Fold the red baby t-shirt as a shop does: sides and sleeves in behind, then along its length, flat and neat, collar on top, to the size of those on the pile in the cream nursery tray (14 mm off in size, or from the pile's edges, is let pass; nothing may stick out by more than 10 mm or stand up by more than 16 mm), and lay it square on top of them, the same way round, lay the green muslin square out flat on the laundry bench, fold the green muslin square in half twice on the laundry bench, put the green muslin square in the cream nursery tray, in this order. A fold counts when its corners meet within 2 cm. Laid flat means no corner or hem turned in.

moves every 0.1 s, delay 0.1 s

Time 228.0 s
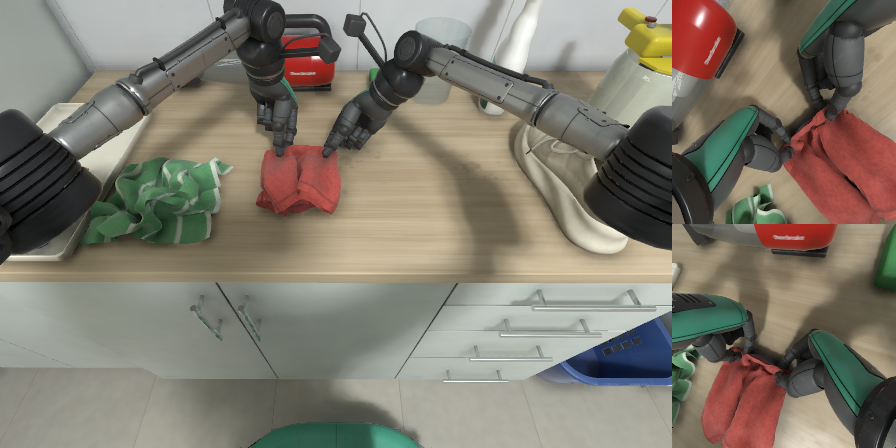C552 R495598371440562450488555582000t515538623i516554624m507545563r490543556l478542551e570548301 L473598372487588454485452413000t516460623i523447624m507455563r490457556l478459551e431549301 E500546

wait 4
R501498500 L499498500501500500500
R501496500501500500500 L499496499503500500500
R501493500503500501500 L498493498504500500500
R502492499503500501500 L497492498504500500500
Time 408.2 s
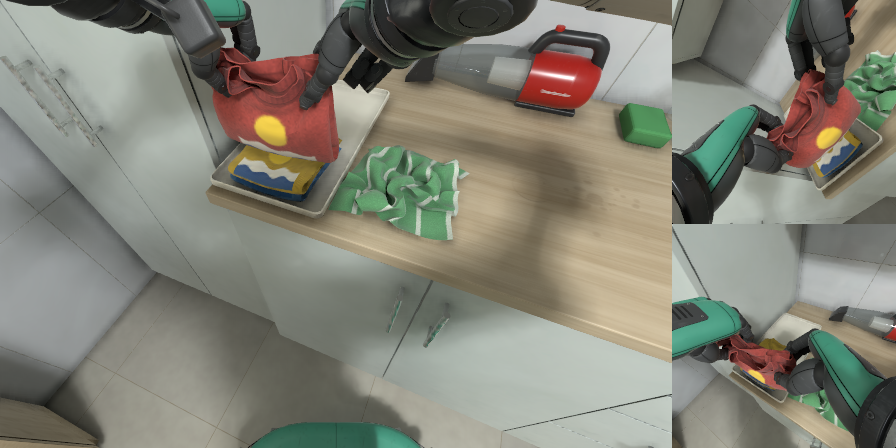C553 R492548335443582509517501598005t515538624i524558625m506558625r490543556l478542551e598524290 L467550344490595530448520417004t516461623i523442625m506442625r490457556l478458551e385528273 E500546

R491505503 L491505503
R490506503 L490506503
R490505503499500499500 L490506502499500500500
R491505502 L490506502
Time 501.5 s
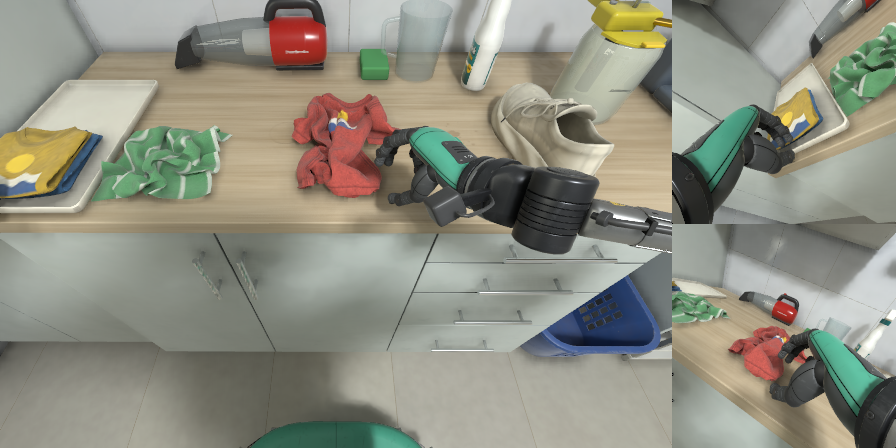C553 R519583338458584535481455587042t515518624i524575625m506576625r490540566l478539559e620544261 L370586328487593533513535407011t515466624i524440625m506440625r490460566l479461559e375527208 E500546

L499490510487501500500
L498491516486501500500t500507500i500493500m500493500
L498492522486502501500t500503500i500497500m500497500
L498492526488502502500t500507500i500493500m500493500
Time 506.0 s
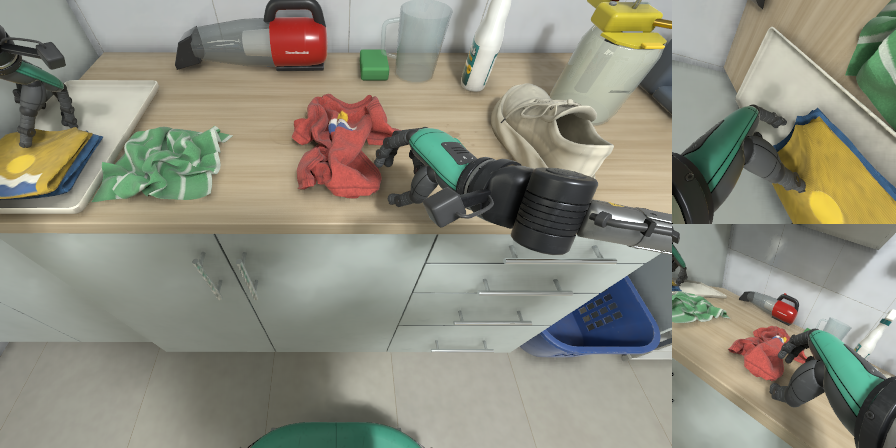C553 R519584338458584535481455587042t515518624i524575625m506576625r490540566l478539559e620545261 L365593378469590470500469405095t514510624i524402627m506398626r490460566l478461560e400538289 E500546

hold
L500500499
L500500499501500500500
hold
L500500500501500500500
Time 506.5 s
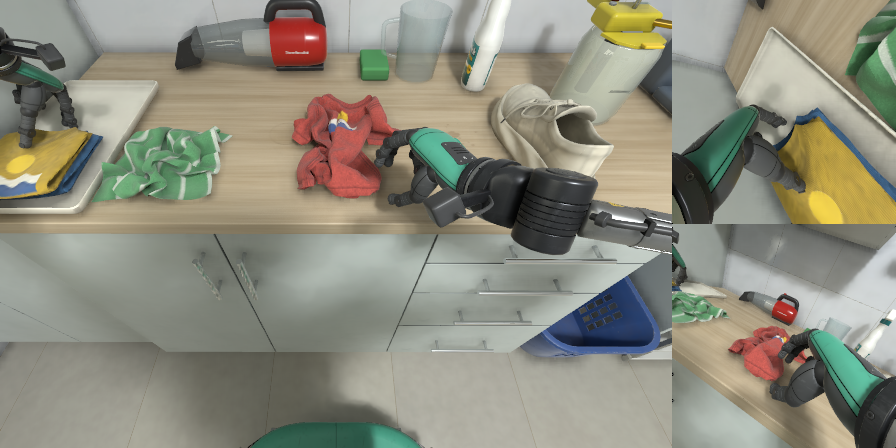C553 R519584338458584535481455587042t515518624i524575625m506576625r490540566l478539559e620545261 L365593377469591471500470405095t514510624i524402627m506398626r490460566l478461560e399539288 E500546

hold
Lt501499501
hold
hold
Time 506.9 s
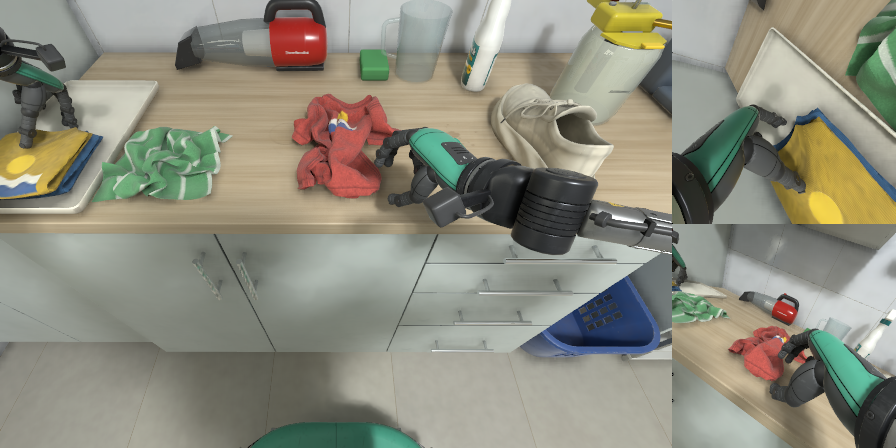C553 R519584338458584535481455587042t515518624i524575625m506576625r490540566l478539559e620545261 L365593378469591471500470405095t514510624i524402627m506398626r490460566l478461560e398539287 E500546

L500500499501500500500t501498501
L500501499502500500500
L500501499502500500500
hold
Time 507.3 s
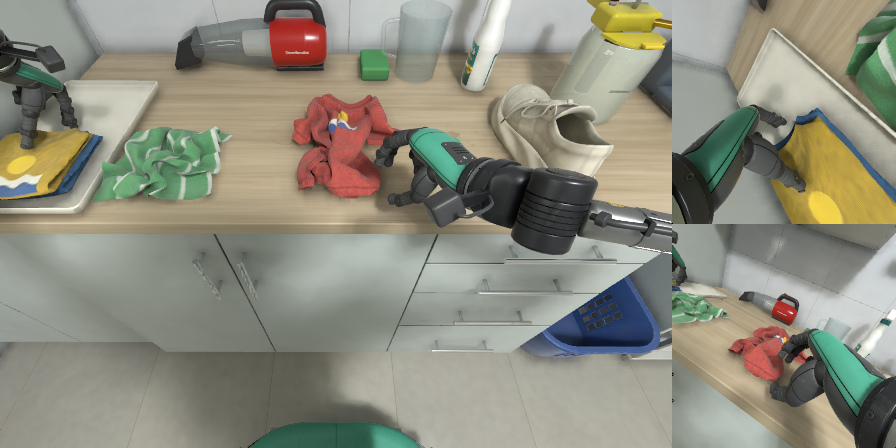C553 R519584338458584535481455587042t515518624i524575625m506576625r490540566l478539559e620545261 L365593377469591473500472404094t515509624i524402627m506398626r490460566l478461560e397539286 E500546

hold
hold
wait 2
L500501501
hold
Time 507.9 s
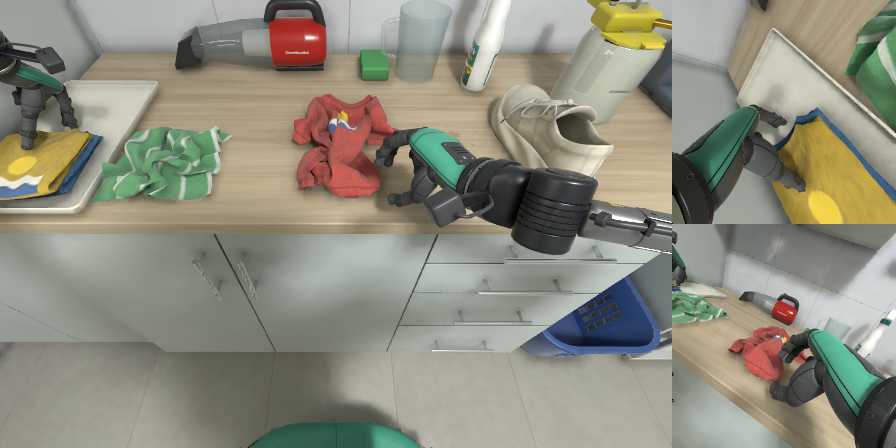C553 R519584338458584535481455587042t515518624i524575625m506576625r490540566l478539559e620545261 L365593377469591473500472404094t515509624i524402627m506398626r490460566l478461560e396539286 E500546

hold
Lt501498501
hold
hold
L499501500502500500500t501497501
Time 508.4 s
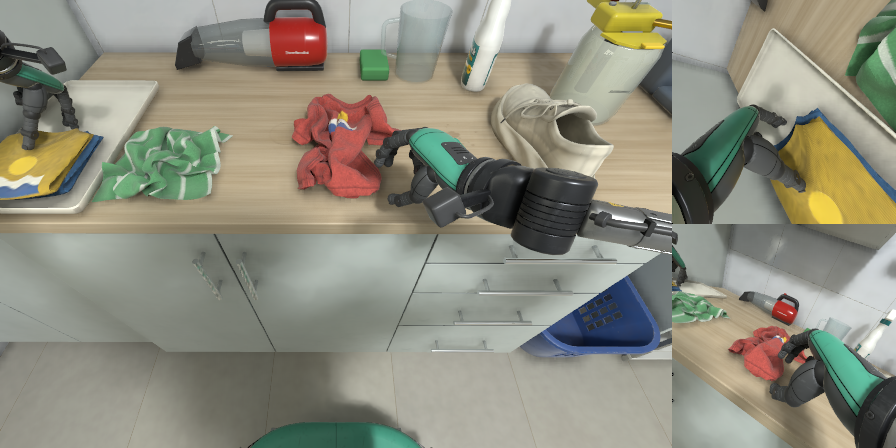C553 R519584338458584535481455587042t515518624i524575625m506576625r490540566l478539559e620545261 L365593378469591473500472404094t515509624i524402627m506398626r490460566l478461560e396539286 E500546

L499501499503500500500
L500501499
hold
Lt502498500
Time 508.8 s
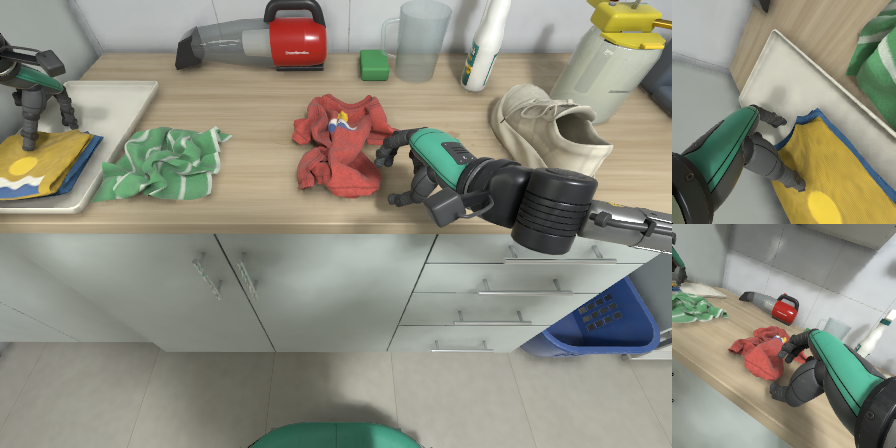C553 R519584338458584535481455587042t515518624i524575625m506576625r490540566l478539559e620545262 L365593378469592475500474403093t515508624i524402627m506398626r490460566l478461560e395540284 E500546

hold
hold
hold
L500500500502500500500
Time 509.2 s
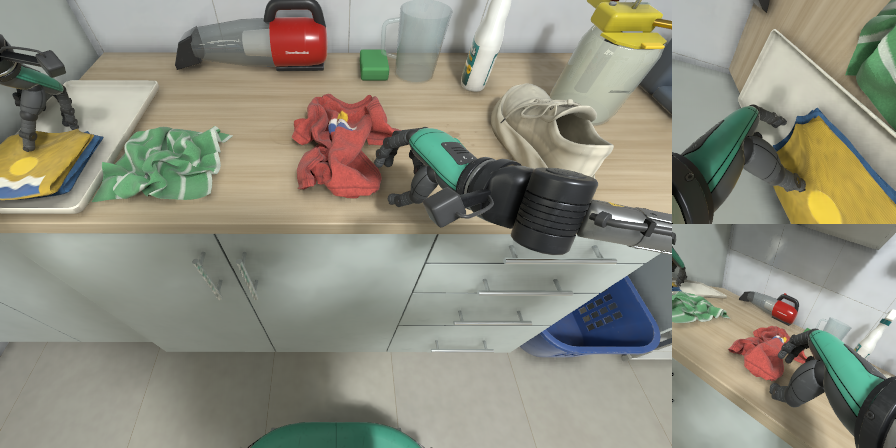C553 R519584338458584535481455587042t515518624i524575625m506576625r490540566l478539559e620545261 L365594377469592475500474403093t515508624i524402627m506398626r490460566l478461560e395540284 E500546

L500501500
L500501500502500500500
hold
hold
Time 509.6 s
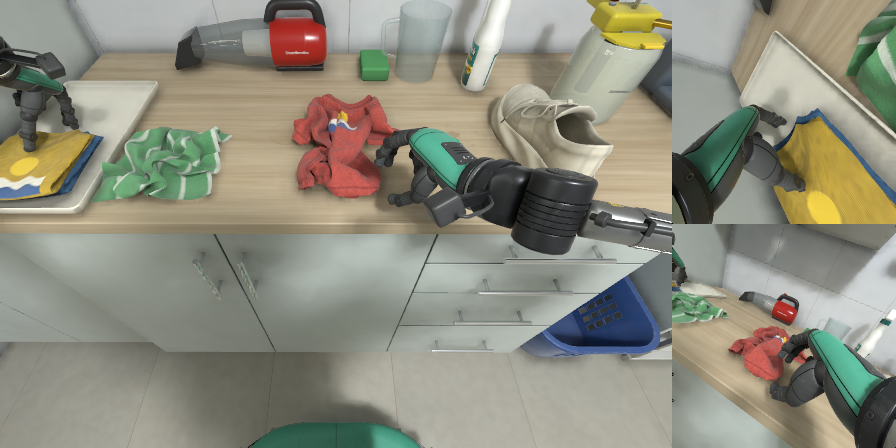C553 R519584338458584535481455587042t515518624i524575625m506576625r490540566l478539559e620545261 L365593378469592478500476403094t515509624i524402627m506398626r490460566l478461560e393540283 E500546

L501501499t501495501i500496499m500502500
L502502498499500500500t500494501i500498499m500504500
L502502497i500499499m500504500
L503501497499500500500t501494500i500501499m500504499
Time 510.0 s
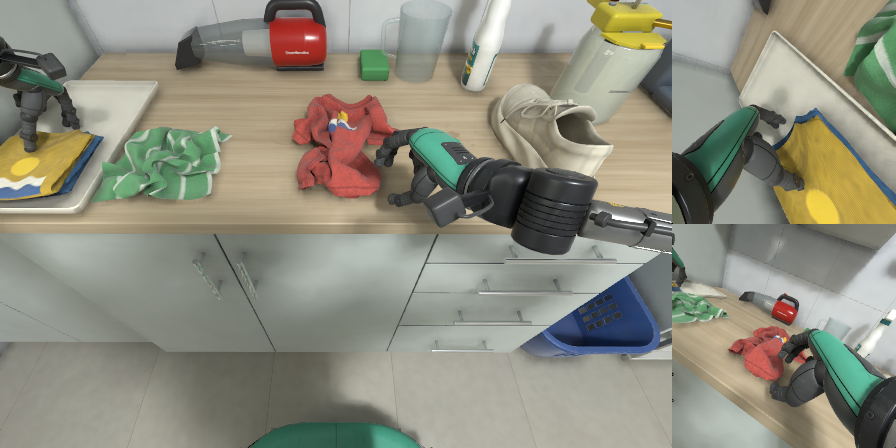C553 R519584338458584535481455587042t515518624i524575625m506576625r490540566l478539559e620545261 L366594377469592477500475403091t513506624i524400626m506400626r490460566l478461560e393540283 E500546

L503501497499499500500i500503500m500504500
L503501498498499500500t502494501i500504500m500505500
L503501498498500500500t503495501i500504500m500505500
L504501498t503494501i500502500m500501500l501500499
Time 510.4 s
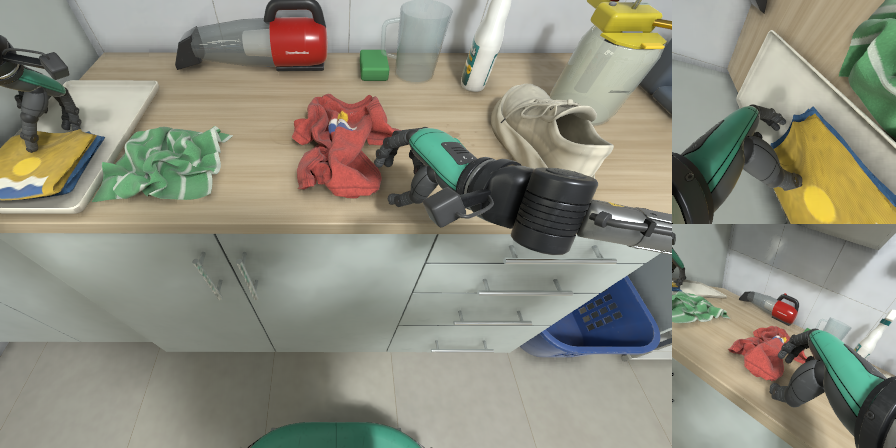C553 R519584338458584535481455587042t515518624i524575625m506576625r490540566l478539559e620545261 L367594376469592474501473404083t513502624i523402625m506405625r490460566l478461560e393540282 E500546

L503501497498500500500t502487501i500504501m500503500r500500497l501500498
L502502497t503480501i500507502m500506500l501500497
L502502499t502480501i500509502m500508500r500500497
Lt503484500i500509501m500507500r500500497l501500497
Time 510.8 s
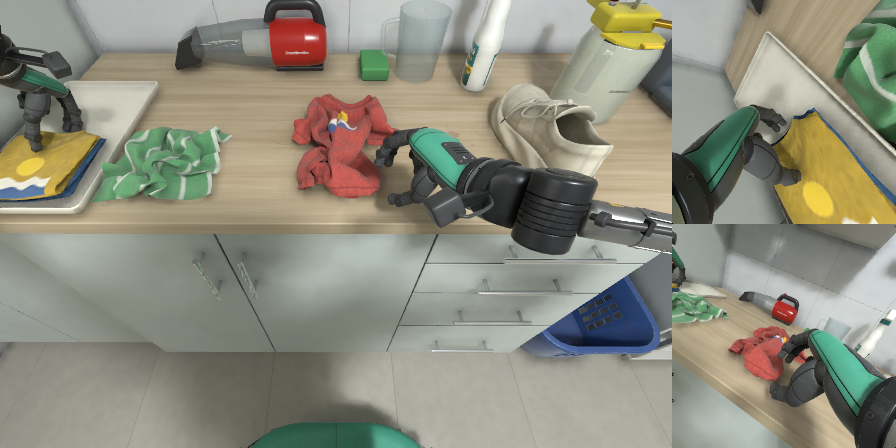C553 R519584338458584535481455587042t515518624i524575625m506576625r490540566l478539559e620545261 L368593375469591473500471404071t513493625i523405626m506409625r490460564l479461557e392540282 E500546

Lt503487499i500508500m500505500r500500497
Lt503509499i501500499m500497500r500500502l500500503
Lt503512499i501501499m500495500r500500502
L499502499t503513499i500502499
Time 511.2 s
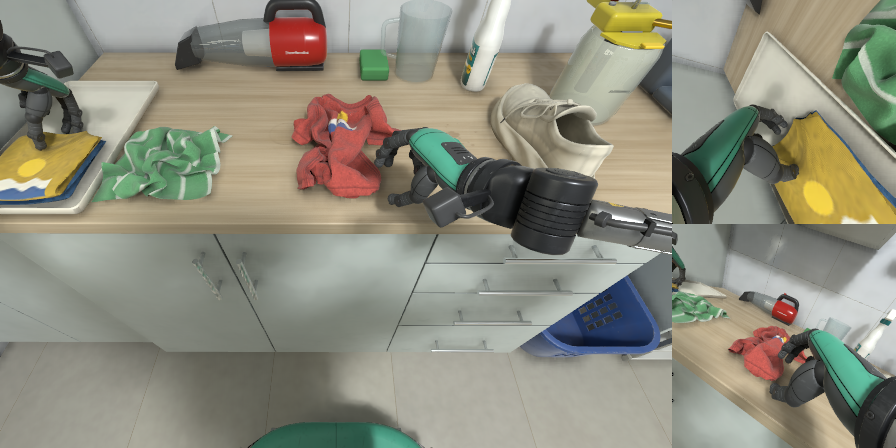C553 R519584338458584535481455587042t515518624i524575625m506576625r490540566l478539559e620545261 L368594375469591472500471404065t513490625i524409626m506413625r490460563l479461557e393540283 E500546

Lt502509499i500502499m500498500r500500502
hold
Lm500501500
Lt501500500
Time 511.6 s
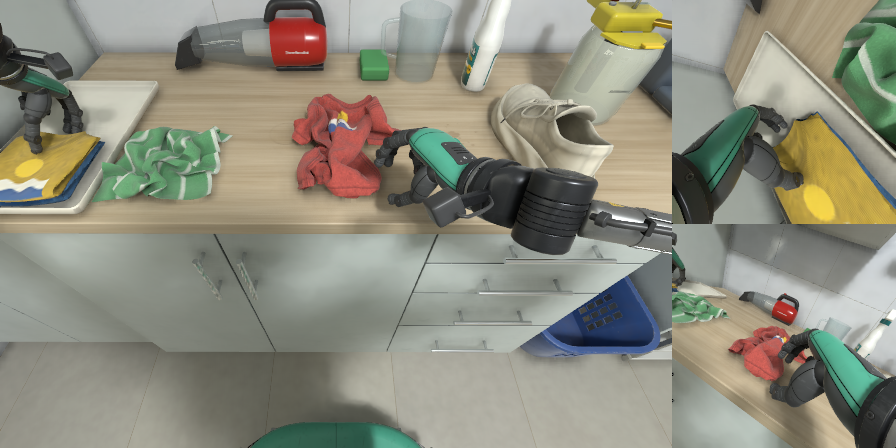C553 R519584338458584535481455587042t515518624i524575625m506576625r490540566l478539559e620545261 L368594375469591473500471404076t515501624i524411625m506409625r490460565l479461559e392540282 E500546

L500500500t501501500i500497500m500498500
L499496500t502500501m500498500
L499492501501500500500i500496501m500497500
L500489501t500501501i500497501m500497500
L501489501501500500500t499498500i500499500m500499500
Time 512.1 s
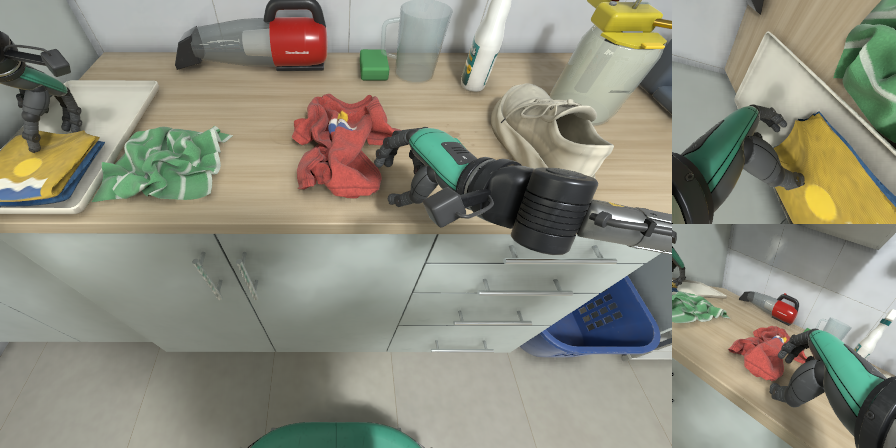C553 R519584338458584535481455587042t515518624i524575625m506576625r490540566l478539559e620545261 L368592375469591473500471404080t517502624i524407625m506408625r490460565l479461560e392540282 E500546

L500489499502500499500
L500489497503500499500t499498500i500501500m500502500
L500487494503500499500t499497500i500501500m500502500
L502485493503500499500t500491501i500505501m500505500r500499499l500500499e489493488
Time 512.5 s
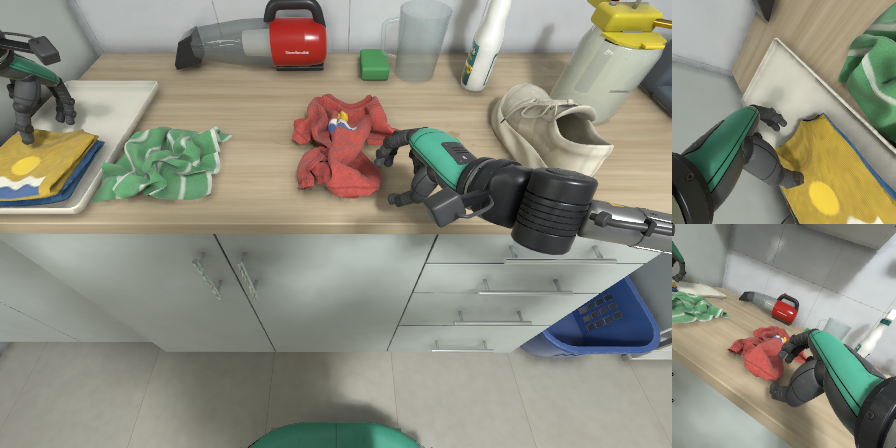C553 R519584338458584535481455587042t515518624i524575625m506576625r490540566l478539559e620545261 L368588375470592475500474403079t516500624i524407625m506407625r490460566l479461560e390538280 E500546

L503483491503499499500t500499500i500501500m500501500r500500501l500500501
L503481489504499499500t500494500i500503500m500504500r500499499l500500499
L504480487504500498500t500501500i500500499m500502500r500500501l500500501
L505478486504500498500t500497500i500504500m500503500
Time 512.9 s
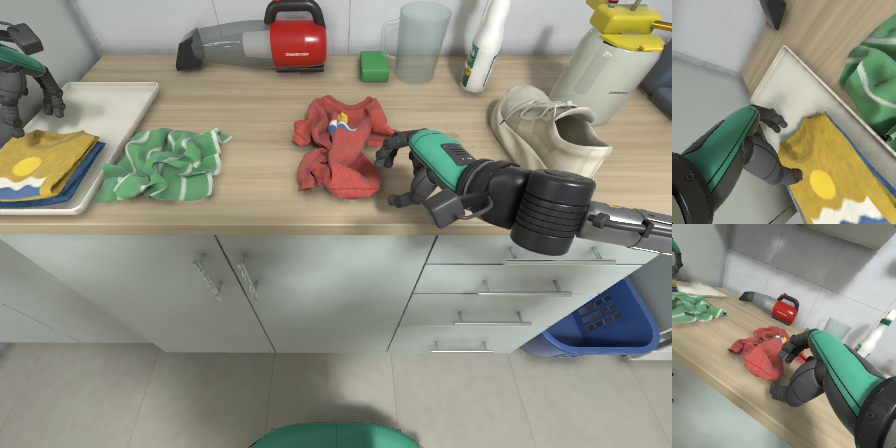C552 R519584338458584535481455587042t515518624i524575625m506576625r490540566l478539559e620545261 L369581371471594480501480402071t515496625i524409626m506410625r490460566l479461560e385536274 E500546

L506477485505500498500t500497500i500502500m500502500l501500500
L507477483507500498500t500491500i500504501m500505500r500500498l500500497
L508477481508500498500t500498500i500502500m500502500r499500500l500500499
L508477479507500498500t500497500i500503500m500503500
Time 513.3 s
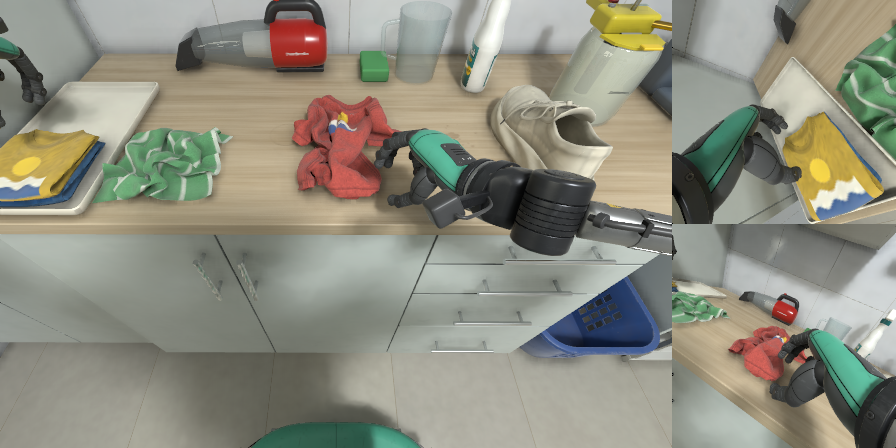C552 R519584338458584535481455587042t515518624i524575625m506576625r490540566l478539559e620545261 L372571365473596489500488401063t515491625i524413626m506414625r490460566l479461559e379534264 E500546

L509478479507500498500t500502500i500500499m500501500r500500501l500500502
L509480481506499498500t500499500
L509483483505499499500t500493499i500503500m500504499r500500499l501500499
L507486486504500499500t500501500i500502501m501500500r500500501l501500500
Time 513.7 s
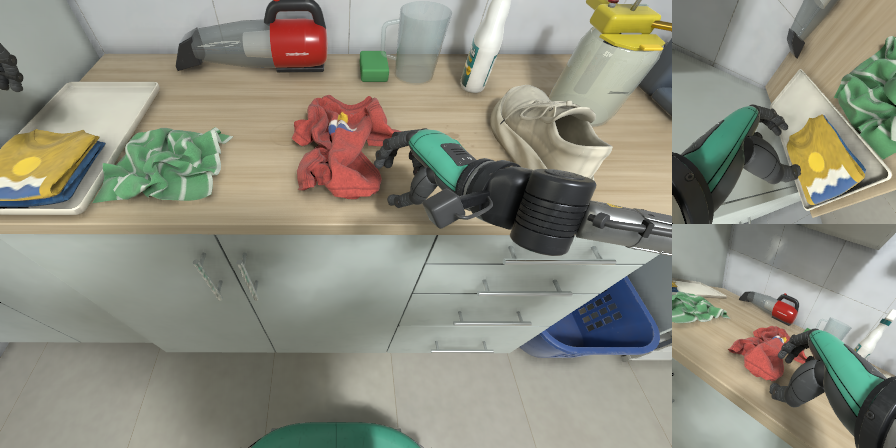C552 R519584338458584535481455587042t515518624i524575625m506576625r490540566l478539559e620545262 L376562357475597500500500400059t515490625i524414625m506416625r490460566l478461560e374532252 E500546

L504492491i500502500m500499500
Lr500500501l500500501
hold
hold
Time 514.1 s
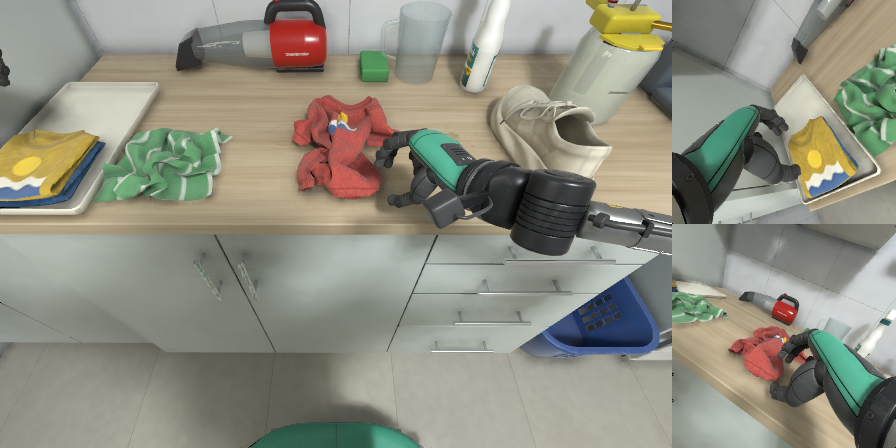C552 R519584338458584535481455587042t515518624i524575625m506576625r490540566l478539559e620545262 L378558353476597503501504400058t515490625i523417625m506416625r490460566l479461560e373531247 E500546

L510500499501501499500t500500499
L520500497502501498500t500499499m500501500
L526500496503501497500t500496500i500503500m500502500r500500499l500500499
L529500496503502496500t500499500i500501500m500501500
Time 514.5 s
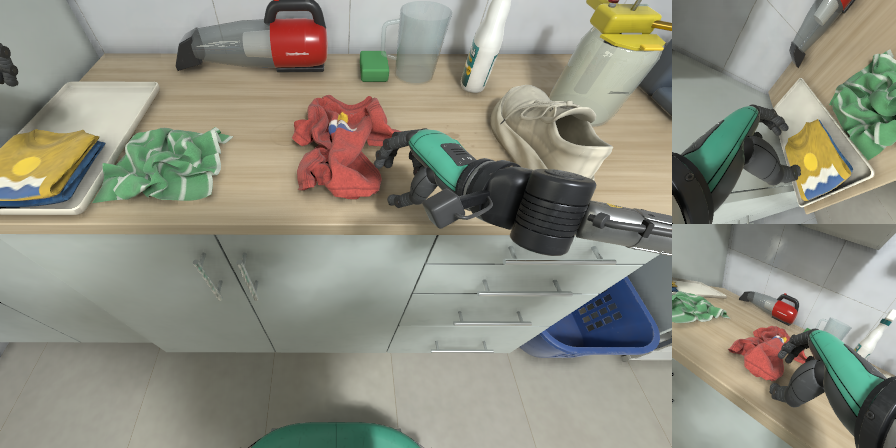C552 R519584338458584535481455587042t515518624i524575625m506576625r490540566l478539559e620545261 L382558352477597505500505400059t515490624i523417625m506416625r490460566l479461560e373531246 E500546

L532501495503502496500m500501500l501500500
L534502495503502495500t500499500i500501500
L536503495503502495500t500499500i500501500m500501500r500500501
L538504495503502495500t500499500i500500501
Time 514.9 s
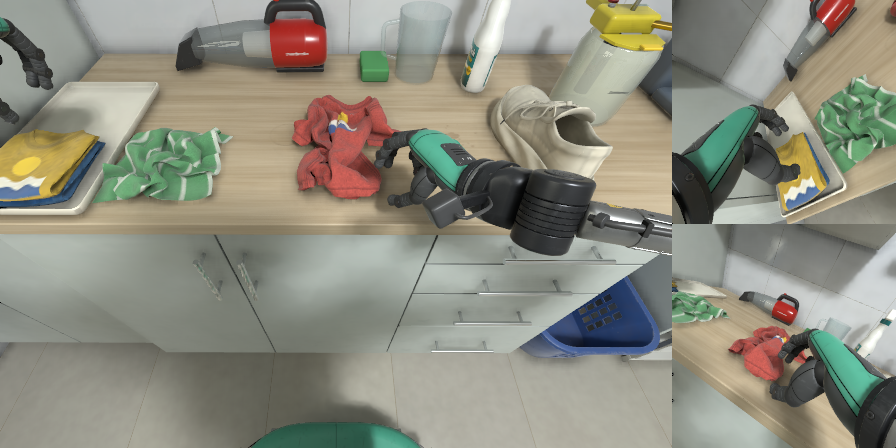C552 R519584338458584535481455587042t515518624i524575625m506576625r490540566l478539559e620545261 L396559351483598510497510401056t515489624i523418625m506417625r490460566l479461559e372531245 E500546

L540505495504502495500t500495500i500502500m500503500r500500499l500500499
L541505495504502494500t500499500i500501500m500502500r500499500l499500500
L542506495504503494500t500495500i500503500m500502500r500500499
L542506495504503494500t500501500i501500500r500500501l500500501
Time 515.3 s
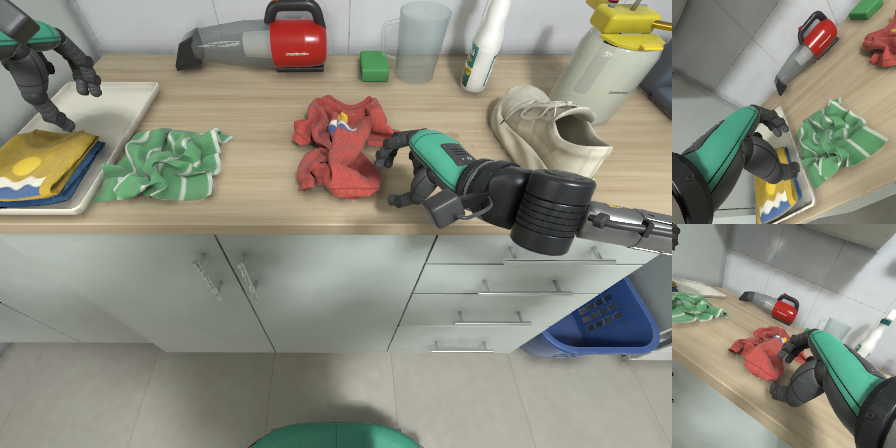C552 R519584338458584535481455587042t515518624i524575625m506576625r490540566l478539559e620545261 L414561349491598516496516401050t515485624i523420625m506420625r490460565l479461559e372532246 E500546

L543507495504503494500i500501500
L545508496504503494500t500501500l501500500e502502512
L546510496503503494500i500501500m500501500
L547511496503504494500t500498500i500502500m500502500
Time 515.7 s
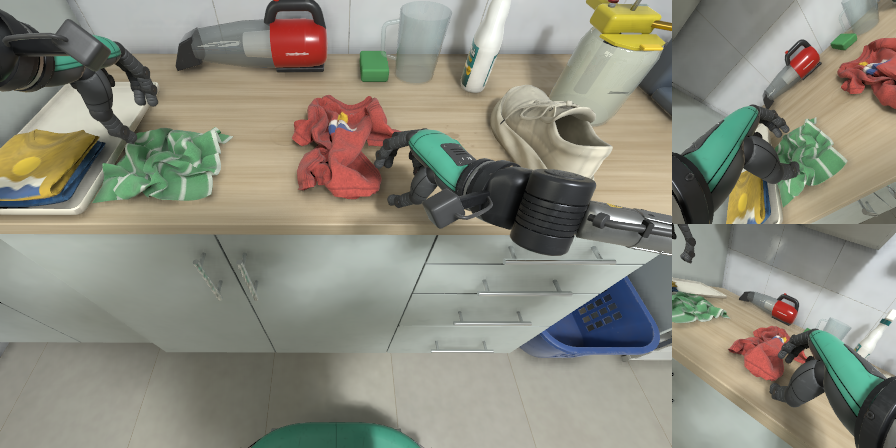C552 R519584338458584535481455587042t515518624i524575625m506576625r490540566l478539559e620545262 L434564348501597523493523403050t515486624i524421625m506420625r490460566l479461560e374534251 E500546

L547514495503504494500t500495500i500503500r500500499l500500499
L546514495503503494500t500498500i500502500m500502500l500500499
L543515496503503494500t500495500i500503500m500503500
L540516497503504494500t499500500i500501500m500502500l500500501
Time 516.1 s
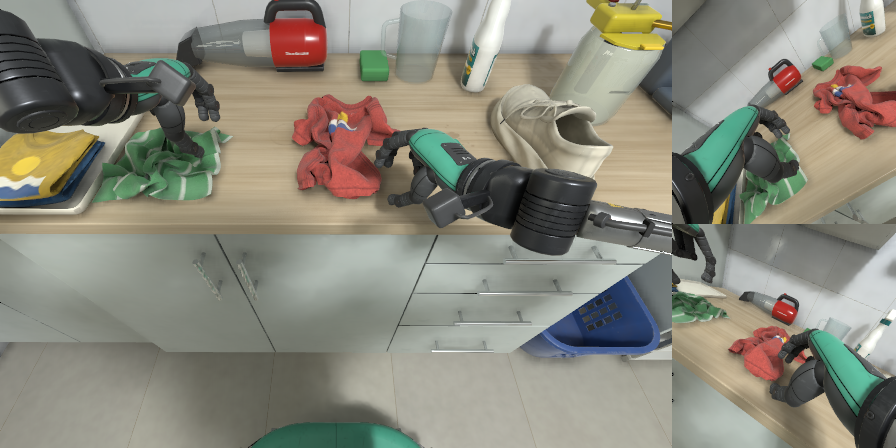C552 R519584338458584535481455587042t515518624i524575625m506576625r490540566l478539559e620545261 L454569346510596527490528404044t515482624i524423625m506422625r490460566l479461559e377538260 E500546

L534515498503504494500r500500501l500500501e510511516
L529514499503503494500e509510513
L523514499503502495500t500501500e508511510
L519514499502502497500
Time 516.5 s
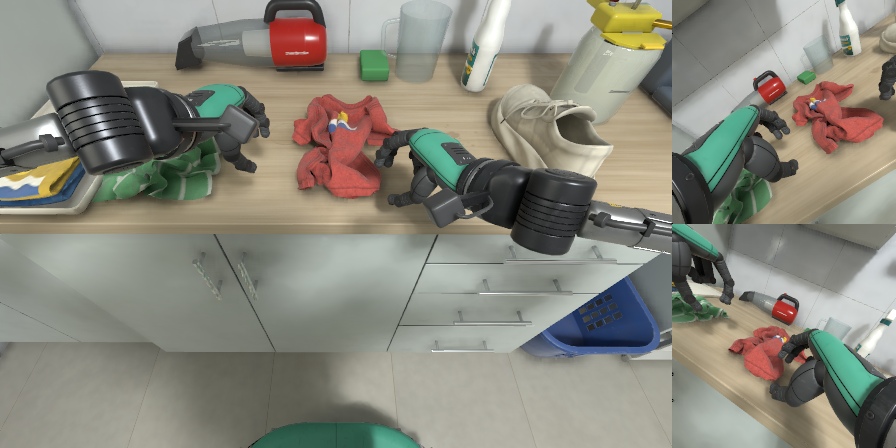C553 R519584338458584535481455587042t515518624i524575625m506576625r490540566l478539559e620545261 L470576345520593530488533406043t515482624i524424625m506424625r490460566l479461560e382543268 E500546

L516513500502501498500
L514513501502500498500
L511513501501500498500
L508511501
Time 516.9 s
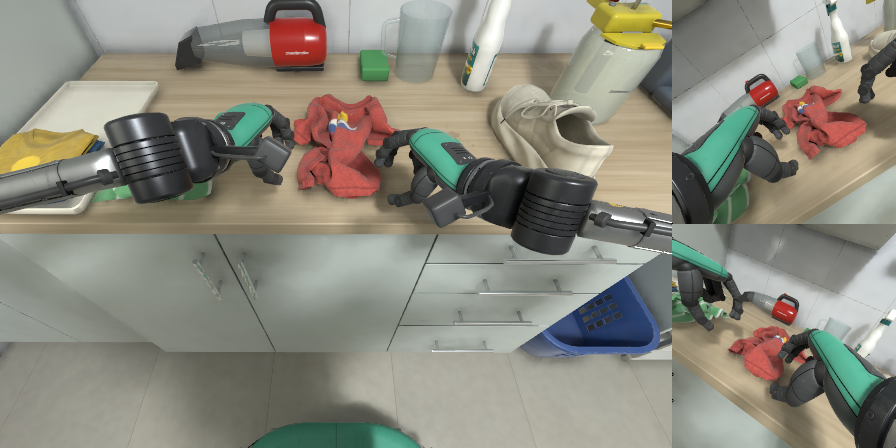C553 R519584338458584535481455587042t515518624i524575625m506576625r490540566l478539559e620545261 L478582346524592533488536408043t515482624i524424625m506424625r490460566l479461560e385548271 E500546

L506510500501501499500
L505508500
L503505500
hold
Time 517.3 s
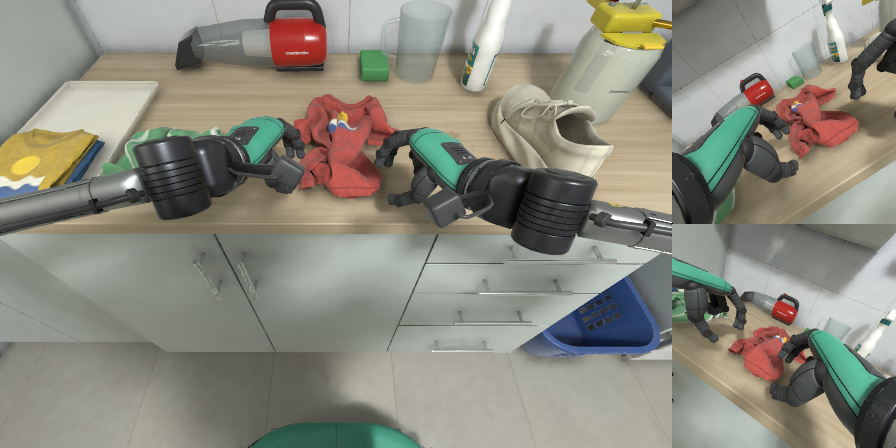C553 R519584338458584535481455587042t515518624i524575625m506576625r490540566l478539559e620545261 L481587346525591533487537408043t515482624i524424625m506424625r490460566l479461560e387551273 E500546

hold
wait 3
L499499500
hold
hold
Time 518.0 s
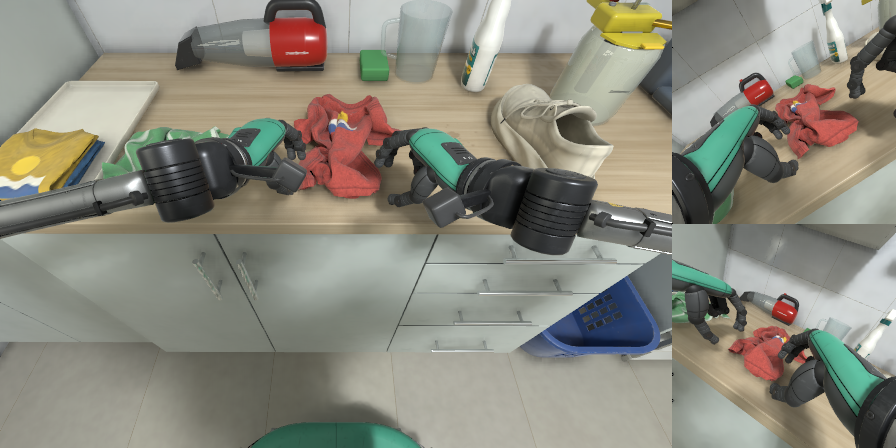C553 R519584338458584535481455587042t515518624i524575625m506576625r490540566l478539559e620545261 L481587346525591533487537408043t515482624i524424625m506424625r490460566l479461560e387551273 E500546

hold
L503503503499498501500t500501500i500499500m500499500
L506507507498497502500t500502500i500498500m500498500
L507509508497497502500
L506509506497497503500
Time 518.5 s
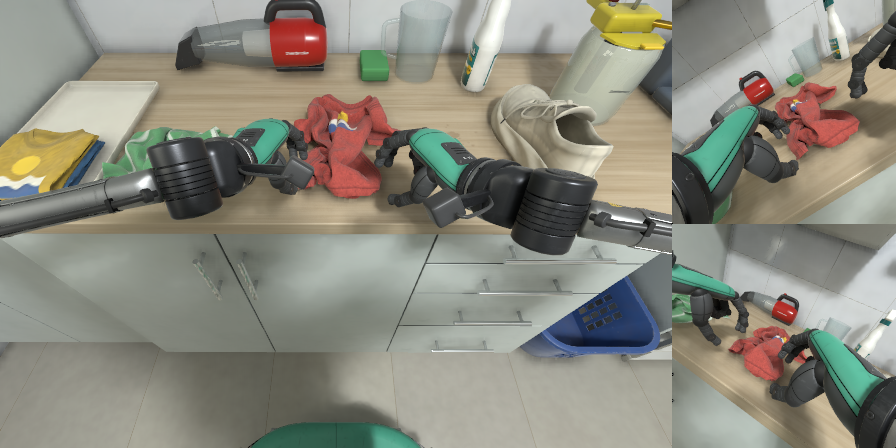C553 R519584338458584535481455587042t515518624i524575625m506576625r490540566l478539559e620545261 L482589348523592533489536407044t515483624i524424625m506423625r490460566l479461560e389552275 E500546

L505508504497497503500
L503507503496498502500
L502507502495499502500
L501508501495499503500e505497507
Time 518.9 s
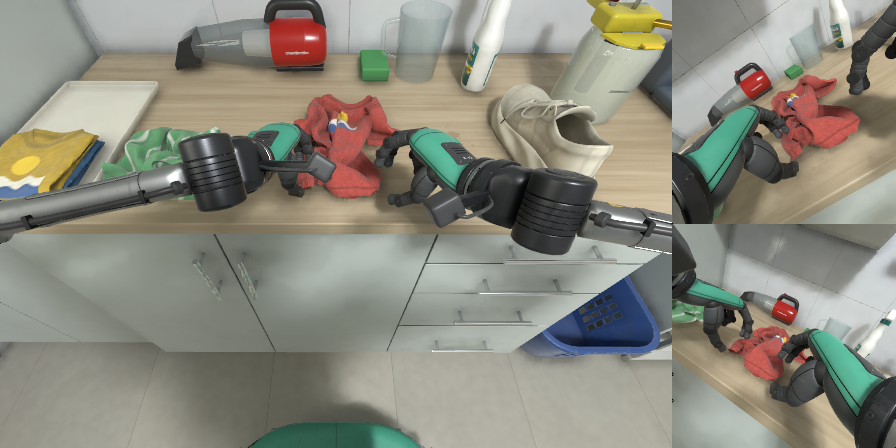C553 R519584338458584535481455587042t515518624i524575625m506576625r490540566l478539559e620545261 L484592350519594528491530405047t515484624i524423625m506422625r490460566l479461560e394554279 E500546

L501507501495499502500
L500506501494499502500t500499500
L500507501492499502500i500501500m500501500
L501506501493500502500
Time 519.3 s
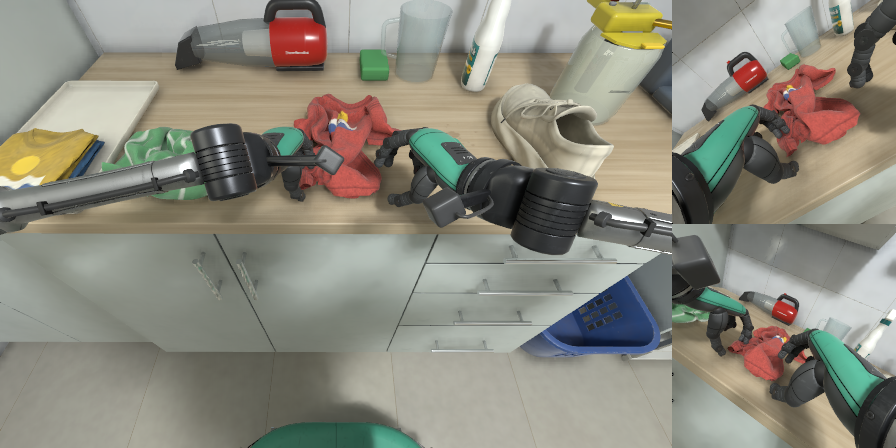C553 R519584338458584535481455587042t515518624i524575625m506576625r490540566l478539559e620545261 L484596350515597520492522403047t515484624i524423625m506422625r490460566l479461560e396553282 E500546

L501503501496500501500
Lt500497500i500503500m500503500
L500500501501500500500t500498500i500501500m500501500
L500500503502500500500t501492499i500504499m500503499r500500498l500500498
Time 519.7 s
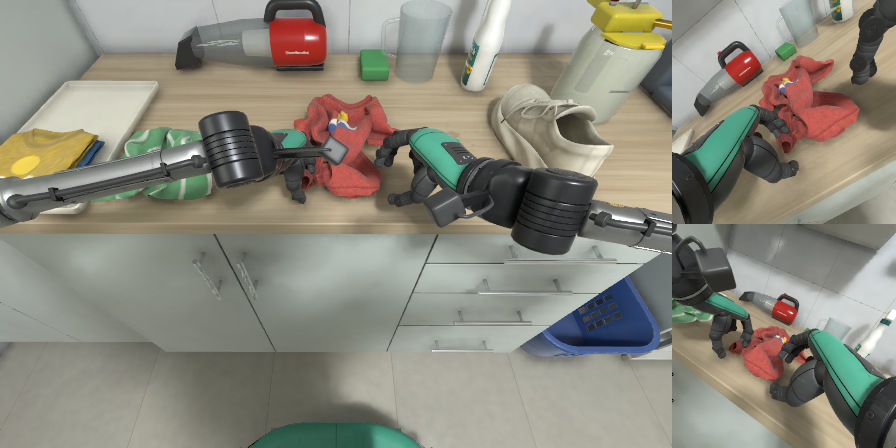C553 R519584338458584535481455587042t515518624i524575625m506576625r490540566l478539559e620545261 L485598350514598514492515401044t515483624i524424625m506424625r490460566l479461560e398553283 E500546

L500500504503500500500t501486498i499507499m500506499r500500497l501500497
L501500504504500500500t500497500i500505500m500505500r499500500l501500500
L501500503504500500500t499499501m500505501r500500501l500500501
L500500502503500499500t499500501i501504501m500505501
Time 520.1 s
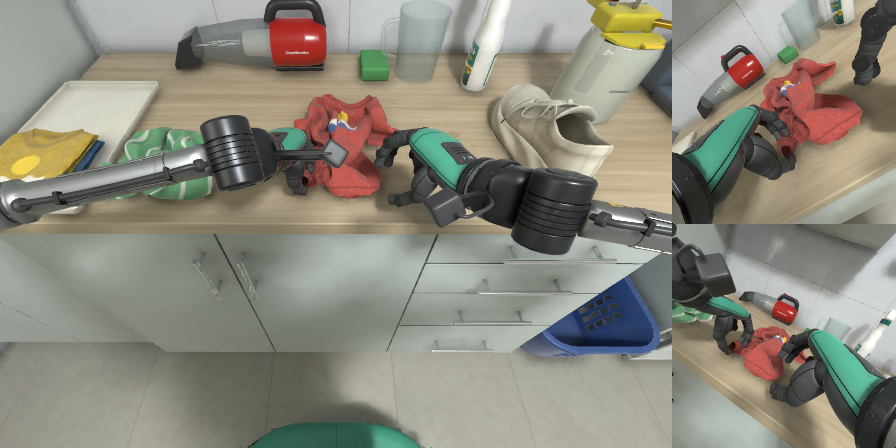C553 R519584338458584535481455587042t515518624i524575625m506576625r490540566l478539559e620545261 L485598352514597518492519402027t516472623i523430625m506429624r490460564l479461558e398554283 E500546

L500500502503500499500
L500501502504500500500t500494500i500506500m500505500
L501501501504500500500i500506500m500505500
L500500500504501500500t500496500i500506500m500505500
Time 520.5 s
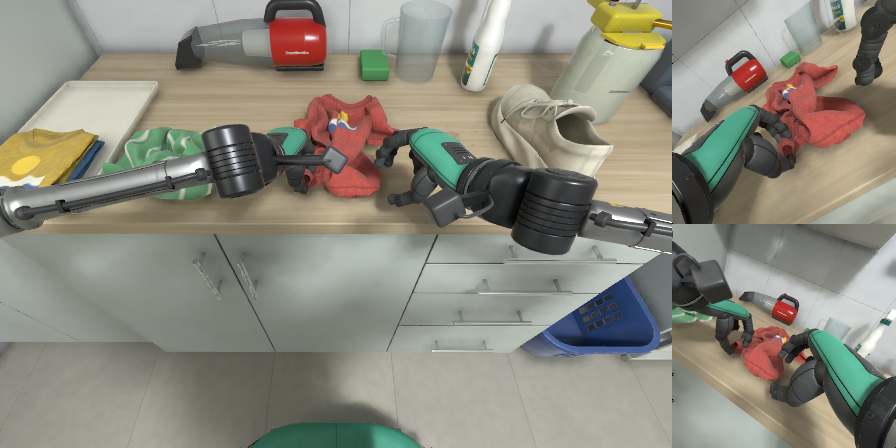C553 R519584338458584535481455587042t515518624i524575625m506576625r490540566l478539559e620545261 L485598353514596523492524403023t515472624i524434626m506434625r490460566l478461559e398555283 E500546

L500500500503501499500t500496500i500505500m500505500
L500500500503500499500t500496500i500506500m500505500
Lt500496500m500505500
L500500500t500496500
